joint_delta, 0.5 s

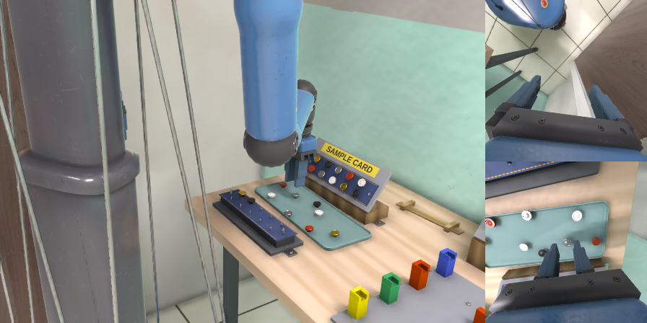R joints -7 6 90 0 -97 42, 472 -165 60, -1 0 -100, 57 82 -1, 29. L joints 24 -5 116 0 -112 -26, 372 341 137, 0 0 -100, 5 100 0, 94. Torso joints 736. Base. Camera -652 -490 617, 84 36 -40, 40 -92 2

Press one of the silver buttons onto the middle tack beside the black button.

R504507464498532496500 B500500500
